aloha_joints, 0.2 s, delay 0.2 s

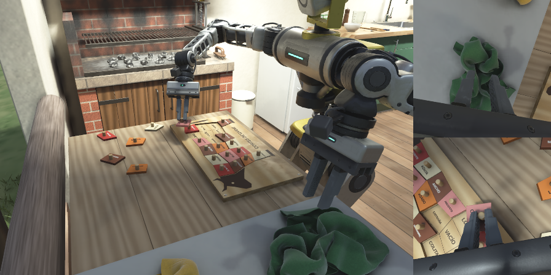R joints 94 69 -106 119 -80 45 -27, 415 -178 82, 21 54 -81, 93 -35 1, 10. L joints 128 103 -107 128 -93 99 33, 314 420 174, 25 4 -97, 15 -99 0, 25. Torso joints 393. Base. Camera 613 746 498, -26 -84 -47, -95 30 0
[2.227, 1.800, -1.867, 2.232, -1.616, 1.723, 0.584, 0.22, 1.644, 1.206, -1.854, 2.076, -1.396, 0.792, -0.464, 0.09, 0.393, 0.000, 0.000, 0.000]

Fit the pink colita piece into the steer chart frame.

[2.224, 1.802, -1.871, 2.234, -1.620, 1.719, 0.583, 0.22, 1.618, 1.365, -1.866, 2.289, -1.314, 0.879, -0.766, 0.07, 0.395, 0.000, 0.000, 0.000]
